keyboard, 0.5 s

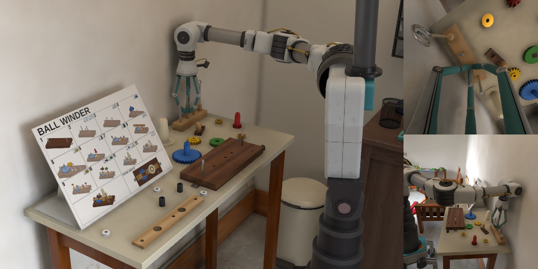R -48 806 1929, 0 100 0, -6 0 -100, 4, tips 0 -7 199, 8 4 200, -8 4 200. Base. Camera 869, 0 43 90, 100 -1 0

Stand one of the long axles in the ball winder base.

> d47 r26 s86 x4
